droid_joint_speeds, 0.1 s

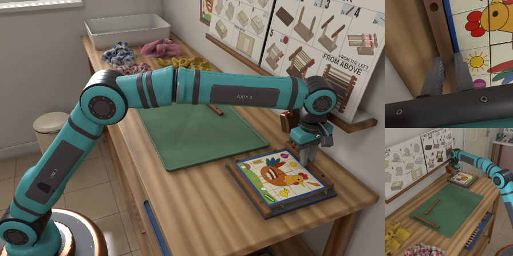R joints 37 32 62 2 80 -111, 802 -556 41, 10 -3 -99, -96 28 -10, 18. Camera 70 -945 646, 51 67 -55, 80 -61 0

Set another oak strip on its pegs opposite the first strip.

[0.00, 0.00, 0.03, 0.00, -0.03, 0.00, 0.86]
